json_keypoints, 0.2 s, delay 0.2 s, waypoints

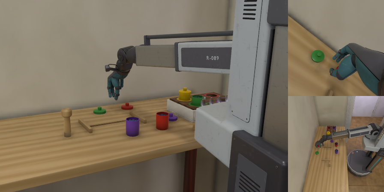R 790 284 80, 0 0 -100, 98 19 0, 30, tips 15 25 122, 24 70 123, 7 70 123, -8 31 78, -18 32 70. Base. Camera -598 592 464, 92 -30 -26, -31 -95 2
{"arm": {"points": [790.5, 283.3, 200.4, 766.0, 279.0, 80.4, 815.0, 288.3, 80.5], "thumb": [15.0, 25.4, 122.3], "index": [23.9, 70.4, 123.2], "middle": [6.6, 70.0, 122.8], "ring": [-8.4, 31.5, 78.1], "little": [-18.3, 32.3, 70.4]}, "base": [0.0, 0.0, 0.000]}

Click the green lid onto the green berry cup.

{"arm": {"points": [804.1, 348.5, 173.7, 780.7, 344.4, 53.5, 829.2, 353.7, 53.9], "thumb": [15.4, 25.3, 121.8], "index": [24.0, 69.7, 122.8], "middle": [6.5, 69.8, 122.6], "ring": [-8.5, 31.4, 77.4], "little": [-17.7, 32.6, 70.7]}, "base": [0.6, 0.3, 0.000]}
